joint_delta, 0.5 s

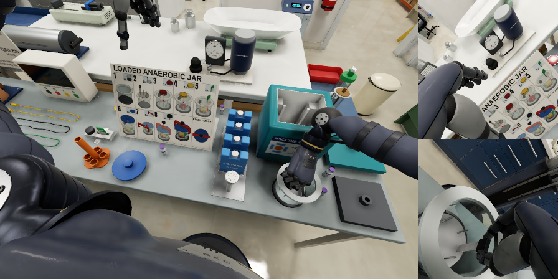R joints 77 28 -100 83 115 -92 -144, 427 -111 92, -5 26 -96, -98 -20 0, 7, tips 15 32 124, 15 62 125, 6 45 63, -10 43 56, -22 42 51. L joints 90 77 -49 117 85 -98 37, 447 357 455, 0 0 -100, -100 0 0, 96, tips 15 12 123, 21 -106 124, 4 -106 125, -13 -107 122, -28 -104 102. Torso joints 731. Base. Camera 115 30 651, 52 24 -82, 42 -91 0

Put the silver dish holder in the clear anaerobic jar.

R493500504495499503485504t500497500i500503500m500500500r500499500l500500500 B500500500
